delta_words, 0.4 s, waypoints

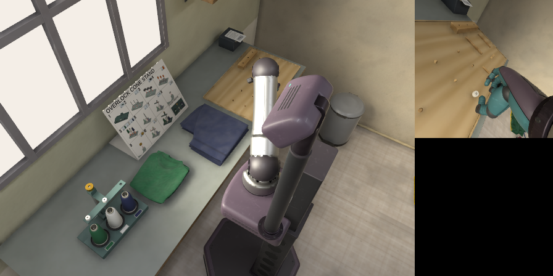R 331 1308 1298, 2 100 7, 34 -7 94, 16, tips 17 25 106, 17 69 107, 6 43 74, -10 40 66, -21 39 60. Base. Camera 1363, 1 79 61, 100 -1 0

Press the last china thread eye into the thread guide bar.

R right 1 down 11 away 3 cw 1 open 1t500500500i500501500m500500500r500500500l501499499 B500500500
